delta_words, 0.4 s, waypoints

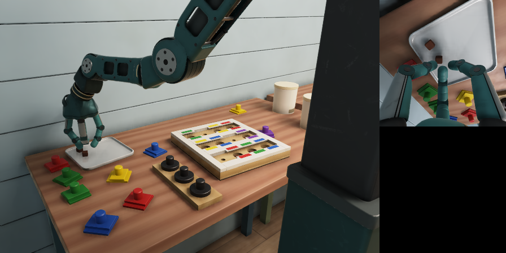R -307 368 770, 1 100 0, 97 -1 -24, 18, tips 0 -21 153, 18 11 152, 9 -5 135. Base. Camera 411, 0 37 93, 100 0 0

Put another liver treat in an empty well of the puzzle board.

R left 8 down 3 tipaway 0 open 1t500500500i500500500m500500500 B500500500
